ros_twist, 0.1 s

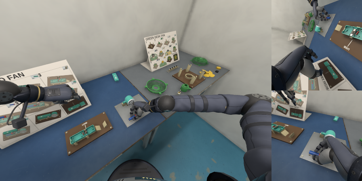R 392 2 19, -27 42 -87, 85 53 0, 2, tips 16 35 125, 16 59 126, 7 44 69, -10 40 61, -21 40 55. L 439 319 125, 43 16 -89, -35 94 0, 29, tips 15 -16 124, 15 -77 125, 6 -44 74, -10 -40 66, -22 -39 59. Base. Camera 131 -3 503, 70 -3 -72, -4 -100 0

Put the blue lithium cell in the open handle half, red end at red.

right_twist: {linear: {x: 0.000, y: 0.004, z: 0.096}, angular: {x: 0.00, y: 0.00, z: 0.00}}
right_gripper: {position: 0.000}
right_thumb: {thumb_x: 0.000, thumb_y: 0.000, thumb_z: 0.000}
right_index: {index_x: 0.000, index_y: 0.000, index_z: 0.000}
right_middle: {middle_x: 0.000, middle_y: 0.000, middle_z: 0.000}
right_ring: {ring_x: 0.000, ring_y: 0.000, ring_z: 0.000}
right_little: {little_x: 0.000, little_y: 0.000, little_z: 0.000}
left_twist: {linear: {x: 0.000, y: 0.000, z: 0.000}, angular: {x: 0.00, y: 0.00, z: 0.00}}
left_gripper: {position: 0.029}
left_thumb: {thumb_x: 0.000, thumb_y: 0.000, thumb_z: 0.000}
left_index: {index_x: 0.000, index_y: 0.000, index_z: 0.000}
left_middle: {middle_x: 0.000, middle_y: 0.000, middle_z: 0.000}
left_ring: {ring_x: 0.000, ring_y: 0.000, ring_z: 0.000}
left_little: {little_x: 0.000, little_y: 0.000, little_z: 0.000}
cmd_vel: {linear: {x: 0.000, y: 0.000}, angular: {z: 0.00}}
